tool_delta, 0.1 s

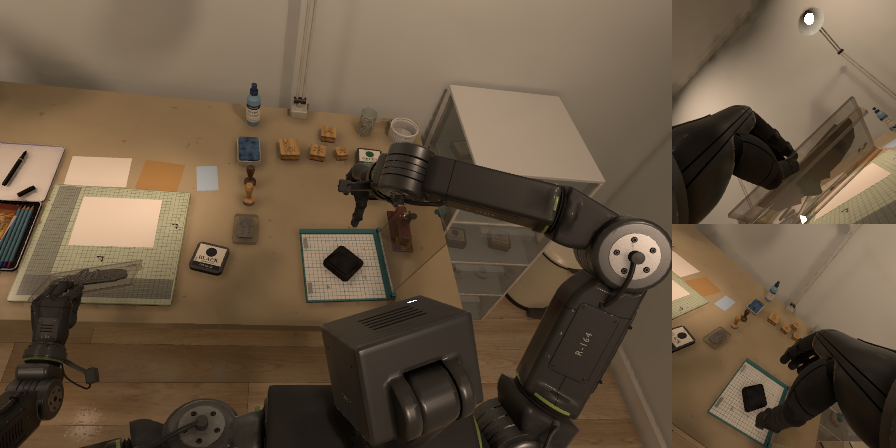R 133 625 548, -10 99 -5, -11 4 99, 61, tips 13 2 105, 18 75 106, 3 76 105, -10 77 102, -24 80 90. L -357 856 460, -2 45 89, 5 89 -45, 0, tips 14 -32 103, 18 -43 106, 3 -41 104, -10 -39 102, -23 -39 91. Camera 979, 13 77 62, 99 -16 0

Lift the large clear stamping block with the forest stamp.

R501482506508517487479t500512500i500489500m500488500r500488500l501490502 L507486493497508496500t501475488i497523487m501507496r501503499l500500500
